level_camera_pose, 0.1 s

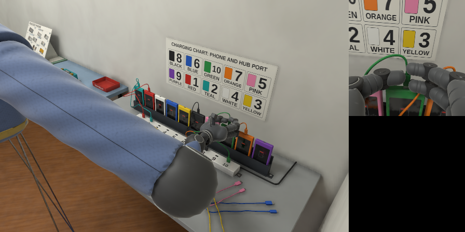R 247 625 930, 64 12 76, 77 -1 -64, 2, tips 0 -14 158, 15 8 161, -15 14 160. Base. Camera 1661, 0 54 84, 100 -1 0
R562656483564512576577499436002t500500500i500500500m500500500 B500500500

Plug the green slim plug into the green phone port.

R562656483564512576577499436000t500512493i500489493m500489495
